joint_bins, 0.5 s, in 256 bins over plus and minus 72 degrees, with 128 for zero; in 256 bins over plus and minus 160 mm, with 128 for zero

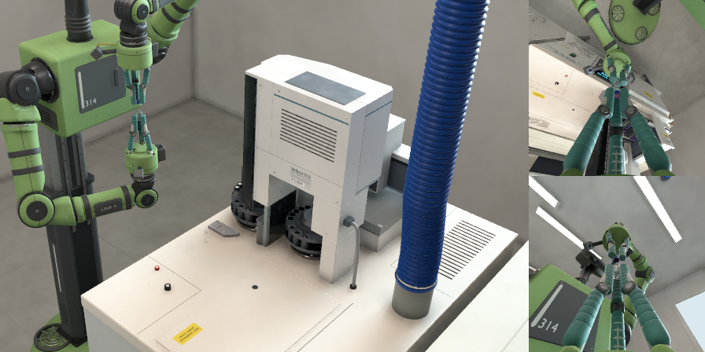R joints 20 18 -66 100 26 88 -143, 310 -30 263, 0 0 100, 98 21 0, 10. L joints 142 11 -99 102 140 -84 144, 310 -30 319, 0 0 -100, -87 49 0, 11. Torso joints 865. Camera 1555 -1031 1096, -54 65 -53, 76 65 4

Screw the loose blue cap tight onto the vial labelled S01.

128 128 128 128 128 128 128 0 126 128 126 133 125 133 130 0 128
